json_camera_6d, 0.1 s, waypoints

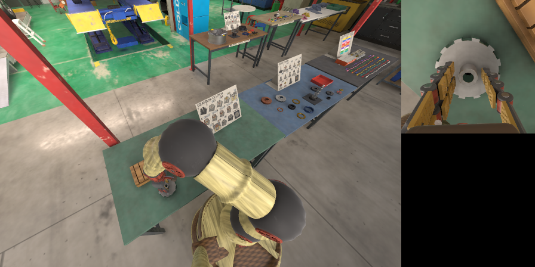R -215 323 826, 0 59 81, 7 -80 59, 43. Base. Camera 928, 0 -59 -81
{"arm": {"position": [-0.215, 0.323, 0.826], "rotation": [-0.998, -0.053, 0.045, 0.069, -0.805, 0.590], "gripper": 0.043}, "base": [0.000, 0.000, 0.000]}

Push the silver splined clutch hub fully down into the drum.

{"arm": {"position": [-0.214, 0.322, 0.826], "rotation": [-0.998, -0.049, 0.051, 0.069, -0.807, 0.586], "gripper": 0.004}, "base": [0.000, -0.001, 0.000]}
